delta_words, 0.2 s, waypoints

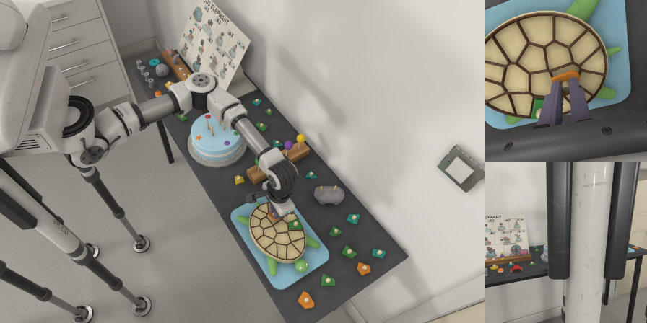R 105 976 469, -1 100 -1, -46 0 89, 11. Base. Camera 1828, 0 83 56, 100 0 0

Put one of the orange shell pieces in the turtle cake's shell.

R right 0 tipaway 0 close 11
